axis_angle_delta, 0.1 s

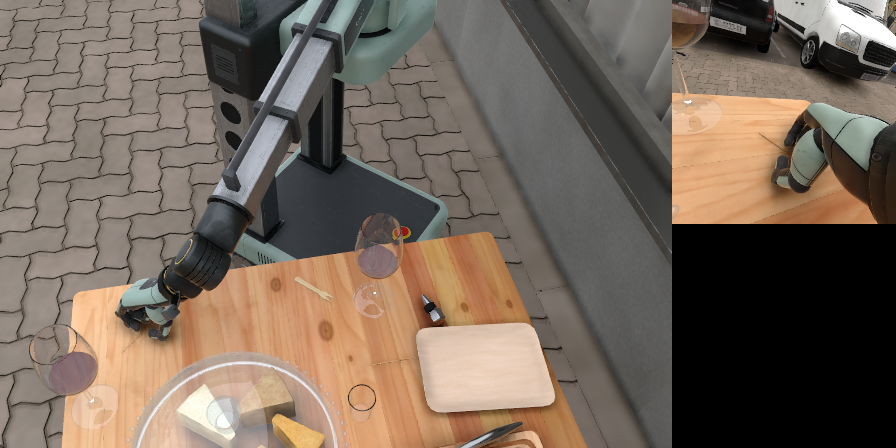R 95 -785 -5, 5 -26 -96, -98 -20 0, 8, tips 18 30 106, 18 63 107, 6 43 74, -10 40 66. Camera 686 -1073 1014, -34 53 -78, 83 56 1

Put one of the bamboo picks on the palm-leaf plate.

position: -0.2 0.0 -0.2; gripper: 0.2; thumb: -0.1 0.3 0.1; index: 0.0 -0.5 0.0; middle: 0.0 0.0 0.0; ring: 0.0 0.0 -0.1
